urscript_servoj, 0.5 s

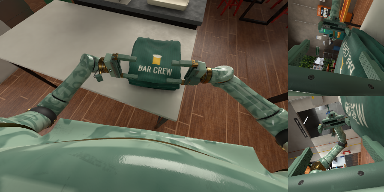R joints 40 48 -49 105 -55 57 -14, 433 -75 137, -2 100 -4, 0 -4 -100, 109. L joints 23 36 -23 105 142 -73 33, 433 92 136, 1 -100 -2, 1 2 -100, 109. Torso joints 275. Base. Head 8 66. Camera 150 8 487, 40 6 -91, 14 -99 0
servoj([0.6900, 0.8418, -0.8539, 1.8272, -0.9561, 0.9923, -0.2497]) # right
rq_move(2) # right
servoj([0.4080, 0.6364, -0.4030, 1.8323, 2.4857, -1.2780, 0.5760]) # left
rq_move(3) # left
set_torso([0.275])
set_base([0.000, 0.000, 0.0000])
set_head([0.1412, 1.1502])

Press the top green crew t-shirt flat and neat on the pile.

servoj([0.7147, 0.8579, -0.8471, 1.8629, -0.9544, 0.9741, -0.1966]) # right
rq_move(0) # right
servoj([0.4302, 0.6621, -0.4037, 1.8779, 2.4732, -1.2521, 0.6258]) # left
rq_move(0) # left
set_base([0.000, 0.000, 0.0002])
